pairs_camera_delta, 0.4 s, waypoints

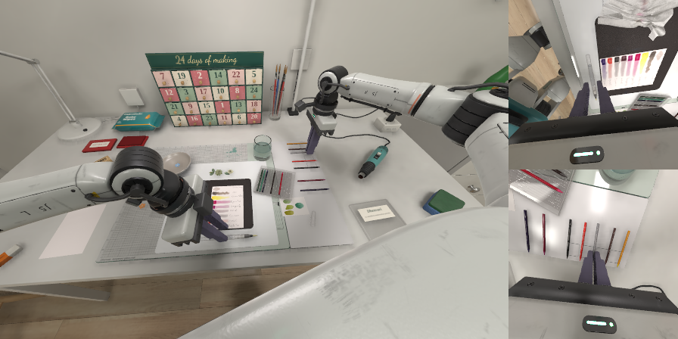R 216 -75 661, 0 66 75, -10 -75 65, 4. L -83 161 436, 33 61 72, -5 -75 66, 20. Base. Head -22 49. Camera 483, 0 -66 -75

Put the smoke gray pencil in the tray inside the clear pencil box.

R: position x=-25 y=+17 z=-34 rotation rx=+0.3 ry=-11.7 rz=-15.8 grip=-4 | L: position x=-98 y=-43 z=-32 rotation rx=+0.2 ry=-2.3 rz=+15.8 | base forward=+0 left=+0 turn_left=+0.0
